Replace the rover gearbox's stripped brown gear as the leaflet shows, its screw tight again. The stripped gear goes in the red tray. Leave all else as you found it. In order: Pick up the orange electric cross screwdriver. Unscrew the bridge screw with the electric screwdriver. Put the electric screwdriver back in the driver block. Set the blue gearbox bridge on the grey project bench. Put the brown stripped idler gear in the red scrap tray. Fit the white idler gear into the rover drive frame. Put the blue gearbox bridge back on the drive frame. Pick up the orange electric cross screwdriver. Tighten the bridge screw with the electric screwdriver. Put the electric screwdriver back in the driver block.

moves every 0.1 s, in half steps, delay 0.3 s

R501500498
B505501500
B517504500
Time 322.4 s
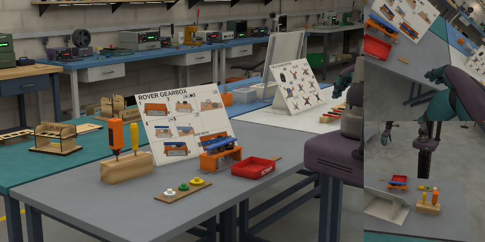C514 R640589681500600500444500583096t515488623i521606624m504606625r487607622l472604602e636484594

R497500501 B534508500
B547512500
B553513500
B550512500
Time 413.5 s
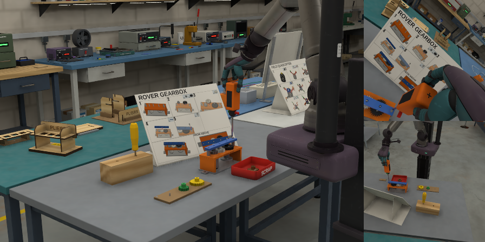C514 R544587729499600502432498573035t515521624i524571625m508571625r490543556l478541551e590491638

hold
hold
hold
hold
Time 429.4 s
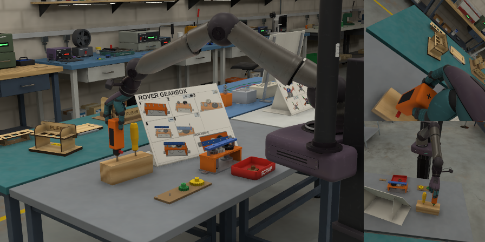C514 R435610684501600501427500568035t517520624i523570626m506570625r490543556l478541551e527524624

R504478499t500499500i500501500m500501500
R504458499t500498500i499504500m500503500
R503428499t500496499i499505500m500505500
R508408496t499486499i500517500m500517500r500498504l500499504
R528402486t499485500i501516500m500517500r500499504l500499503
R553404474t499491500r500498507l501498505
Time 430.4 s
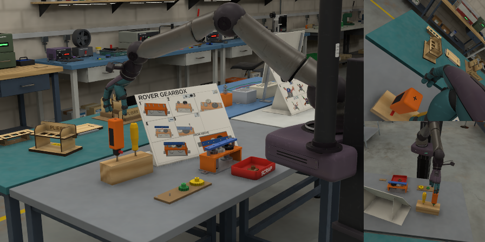C514 R440591681500600501427500568072t515503624i523590626m506590625r490540563l479540556e535512620

R556492473
R532494486r500500501l501500501
hold
hold
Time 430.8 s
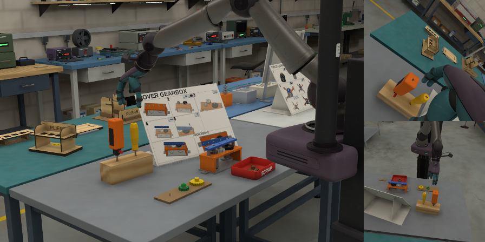C514 R453588674500600501427499568071t515504624i523590626m506590625r490540565l478540559e545501614

R505498498l500499500
hold
hold
hold
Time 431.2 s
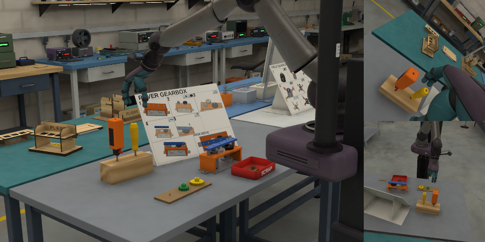C514 R455588674501600501427500568071t515504624i523590626m506590625r490540566l479540559e546500613

hold
hold
hold
hold
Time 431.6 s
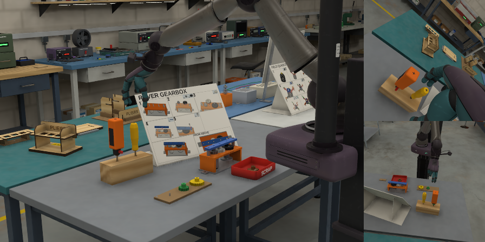C514 R455588673501600501427500568071t515504624i523590626m506590625r490540566l479539559e546500613

hold
hold
hold
hold
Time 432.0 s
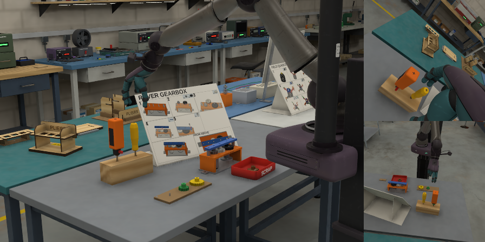C514 R455588673501600501427500568071t515504624i523590626m506590625r490540566l479539559e546500613

done
